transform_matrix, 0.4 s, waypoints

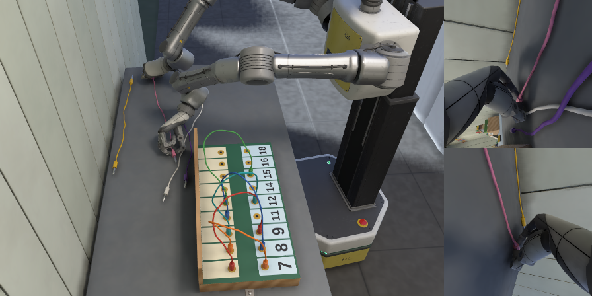R 763 -411 7, 8 -71 -70, 100 7 5, 3, tips 17 36 123, 19 64 124, 6 47 80, -11 44 71. L 739 81 7, 1 71 -70, -100 -3 -5, 3, tips 17 -36 123, 19 -63 124, 7 -47 80, -11 -44 71. Base. Camera 800 1114 1056, -16 -69 -71, -97 22 0
right matrix: -0.012 0.997 0.080 0.763 0.706 0.065 -0.706 -0.411 -0.708 0.048 -0.704 0.007; gripper: 0.003; thumb: 0.017 0.036 0.123; index: 0.019 0.064 0.124; middle: 0.006 0.047 0.080; ring: -0.011 0.044 0.071
left matrix: 0.057 -0.998 0.012 0.739 -0.703 -0.031 0.710 0.081 -0.709 -0.049 -0.704 0.007; gripper: 0.003; thumb: 0.017 -0.036 0.123; index: 0.019 -0.063 0.124; middle: 0.007 -0.047 0.080; ring: -0.011 -0.044 0.071
base: 0.000 0.000 0.000

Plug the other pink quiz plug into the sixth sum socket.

right matrix: -0.012 0.997 0.079 0.764 0.706 0.065 -0.705 -0.411 -0.708 0.047 -0.704 0.006; gripper: 0.000; thumb: 0.018 0.042 0.121; index: 0.020 0.059 0.122; middle: 0.006 0.047 0.077; ring: -0.011 0.044 0.068
left matrix: 0.068 -0.998 0.003 0.739 -0.705 -0.046 0.708 0.081 -0.706 -0.050 -0.706 0.005; gripper: 0.000; thumb: 0.017 -0.041 0.121; index: 0.020 -0.058 0.122; middle: 0.007 -0.047 0.077; ring: -0.011 -0.044 0.068
base: 0.000 -0.001 0.000
